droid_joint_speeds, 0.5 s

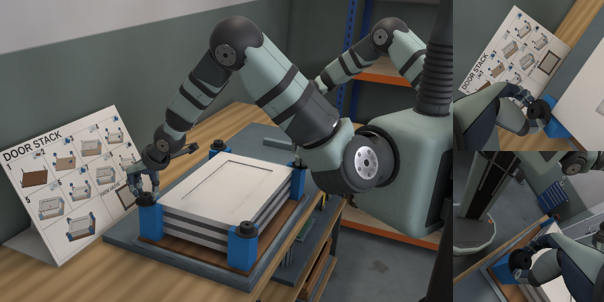R joints 129 -3 4 89 -49 -50 -87, 441 -51 155, 1 0 -100, -62 79 -1, 35, tips 12 16 104, 20 64 105, 5 64 106, -8 35 48. L joints 152 30 -16 113 8 6 -16, 490 424 157, -1 -1 -100, -94 -35 1, 35, tips 14 -14 105, 20 -61 105, 5 -61 105, -9 -35 47. Torso joints 703. Base. Camera -424 838 716, 74 -53 -41, -57 -82 3

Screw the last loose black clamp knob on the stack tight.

[-0.36, -0.32, 0.10, -0.77, -0.53, -1.16, -0.71, 0.61, 0.000, 0.004, 0.002, 0.000, -0.008, 0.000, 0.000, -0.008, 0.000, 0.000, -0.002, 0.011, -0.45, -0.51, 0.47, -0.35, 1.14, -0.65, 2.07, 0.61, -0.004, -0.008, 0.000, 0.000, 0.002, 0.002, 0.000, 0.004, 0.000, 0.001, 0.003, 0.013, 0.000, 0.000, 0.000, 0.000]
